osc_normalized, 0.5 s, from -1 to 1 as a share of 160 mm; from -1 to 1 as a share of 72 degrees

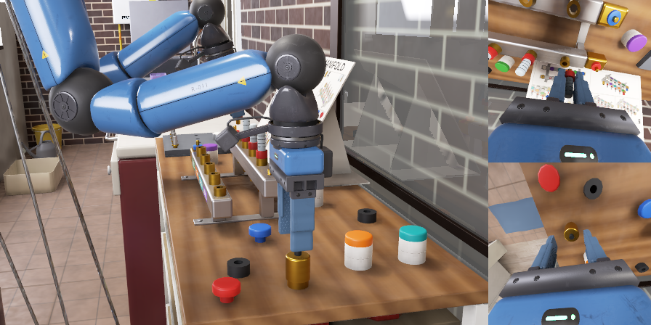R 439 -426 979, 0 0 -100, 1 100 0, 52. L 457 125 1058, 26 0 -97, 0 100 0, 20. Base. Camera 245 -1114 1261, 17 95 -25, 98 -19 -2

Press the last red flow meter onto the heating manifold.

[0.000, 0.000, 0.000, 0.000, 0.000, 0.000, -0.11, 0.008, -0.061, -0.073, 0.000, 0.000, 0.000, 1.00, 0.000, 0.000, 0.000]
